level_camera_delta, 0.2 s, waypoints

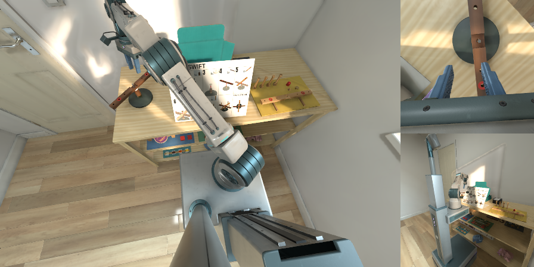R -333 478 584, -13 98 -18, -83 0 56, 42. Base. Head -7 65. Camera 687, 0 91 42, 100 0 0

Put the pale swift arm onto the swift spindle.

R554453502499505501500 B500500500
